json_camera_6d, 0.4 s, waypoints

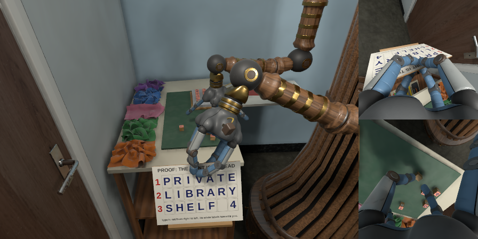R 185 -7 1127, 9 83 56, -29 56 -78, 28, tips 0 -24 179, 146 0 158, 0 24 179, -146 0 158. L 49 137 611, -44 89 11, -66 -24 -71, 4, tips 0 12 175, 11 0 175, 0 -12 176, -11 -1 176. Base. Camera 1484, -8 -83 -55
{"right": {"position": [0.185, -0.007, 1.127], "rotation": [0.952, 0.097, -0.290, -0.293, 0.556, -0.778], "gripper": 0.028, "thumb": [0.000, -0.024, 0.179], "index": [0.146, 0.000, 0.158], "middle": [0.000, 0.024, 0.179], "ring": [-0.146, 0.000, 0.158]}, "left": {"position": [0.049, 0.137, 0.611], "rotation": [0.608, 0.382, -0.695, -0.662, -0.239, -0.710], "gripper": 0.004, "thumb": [0.000, 0.012, 0.175], "index": [0.011, 0.000, 0.175], "middle": [0.000, -0.012, 0.176], "ring": [-0.011, -0.001, 0.176]}, "base": [0.000, 0.000, 0.000]}

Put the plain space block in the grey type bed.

{"right": {"position": [0.188, 0.018, 1.144], "rotation": [0.952, 0.101, -0.288, -0.294, 0.554, -0.779], "gripper": 0.028, "thumb": [0.000, -0.023, 0.179], "index": [0.145, 0.000, 0.158], "middle": [0.000, 0.024, 0.179], "ring": [-0.146, 0.000, 0.158]}, "left": {"position": [0.049, 0.137, 0.611], "rotation": [0.608, 0.380, -0.697, -0.662, -0.242, -0.709], "gripper": 0.000, "thumb": [-0.005, -0.009, 0.160], "index": [-0.024, -0.018, 0.144], "middle": [0.017, 0.026, 0.142], "ring": [0.022, 0.014, 0.148]}, "base": [0.000, 0.000, 0.000]}
